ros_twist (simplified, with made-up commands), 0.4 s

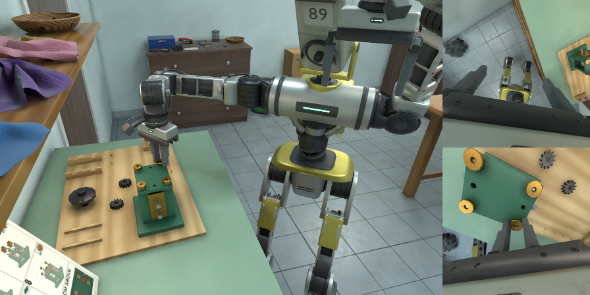R 349 -389 991, 0 0 -100, -19 -98 1, 24. L 392 94 1305, 0 0 -100, 0 -100 0, 110. Base. Camera 969 80 1486, -78 -35 -51, -40 91 0

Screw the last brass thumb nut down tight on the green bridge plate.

right_twist: {linear: {x: -0.001, y: -0.002, z: 0.000}, angular: {x: 0.00, y: 0.00, z: -0.96}}
right_gripper: {position: 0.000}
left_twist: {linear: {x: 0.000, y: 0.000, z: 0.000}, angular: {x: 0.00, y: 0.00, z: 0.00}}
left_gripper: {position: 0.110}
cmd_vel: {linear: {x: 0.000, y: 0.000}, angular: {z: 0.000}}
